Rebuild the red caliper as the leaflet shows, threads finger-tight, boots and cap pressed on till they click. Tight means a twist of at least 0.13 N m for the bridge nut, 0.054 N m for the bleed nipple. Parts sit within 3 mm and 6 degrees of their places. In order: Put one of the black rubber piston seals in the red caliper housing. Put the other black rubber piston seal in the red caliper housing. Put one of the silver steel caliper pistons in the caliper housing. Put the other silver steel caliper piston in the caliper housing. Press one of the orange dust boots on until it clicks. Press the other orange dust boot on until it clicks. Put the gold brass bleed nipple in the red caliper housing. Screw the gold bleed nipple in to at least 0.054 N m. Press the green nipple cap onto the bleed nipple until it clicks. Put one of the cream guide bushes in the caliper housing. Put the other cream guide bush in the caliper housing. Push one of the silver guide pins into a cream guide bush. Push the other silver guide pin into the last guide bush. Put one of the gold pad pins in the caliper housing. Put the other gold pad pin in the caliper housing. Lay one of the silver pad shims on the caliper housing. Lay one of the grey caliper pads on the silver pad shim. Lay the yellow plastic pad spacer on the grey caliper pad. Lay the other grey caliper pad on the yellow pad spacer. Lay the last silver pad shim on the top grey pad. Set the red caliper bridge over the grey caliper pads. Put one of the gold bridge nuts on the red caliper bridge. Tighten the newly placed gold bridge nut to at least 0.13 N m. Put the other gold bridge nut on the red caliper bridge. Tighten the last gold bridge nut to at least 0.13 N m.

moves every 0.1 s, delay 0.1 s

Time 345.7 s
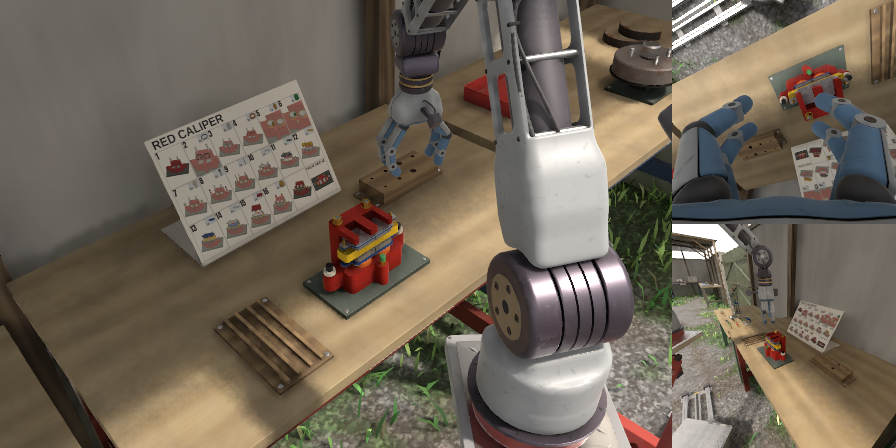C538 R527662508500600500406500465069t518458647i518542647m482542646r482458646e544540435

hold
hold
hold
hold
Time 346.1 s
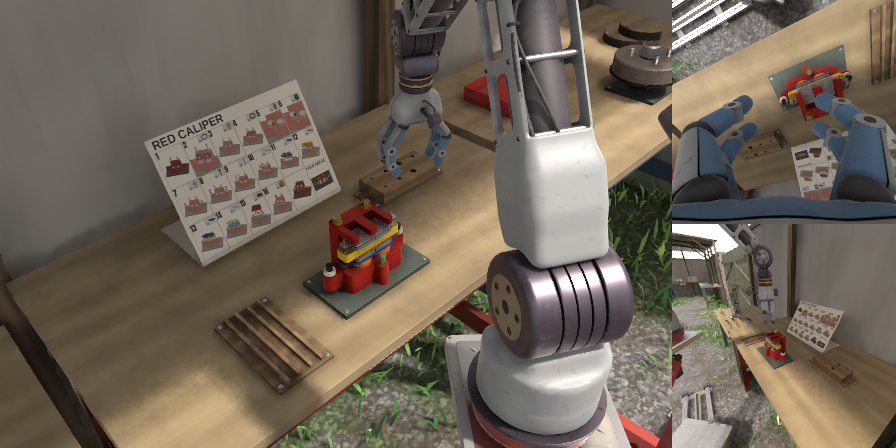C538 R527662508500600500406500465069t518458647i518542647m482542646r482458646e543540435

hold
hold
hold
hold
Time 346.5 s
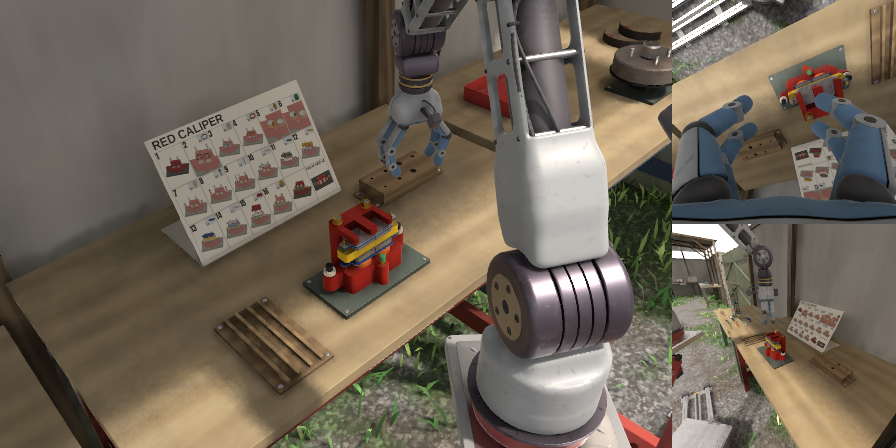C538 R527662508500600500406500465069t518458647i518542647m482542646r482458646e543540435

done
